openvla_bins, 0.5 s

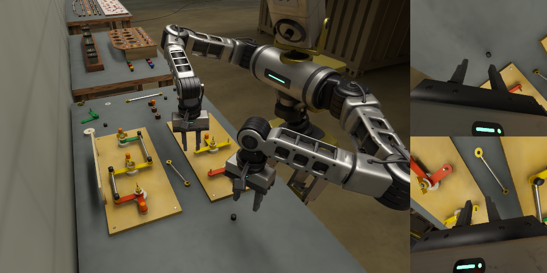R -44 32 913, 1 82 58, -100 7 -8, 30. L 106 165 717, 1 82 58, -80 -34 50, 47. Base. Camera 1496, -1 -82 -58

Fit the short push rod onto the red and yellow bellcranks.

102 146 111 127 71 86 70 128 128 128 128 128 128 109 128 128 128
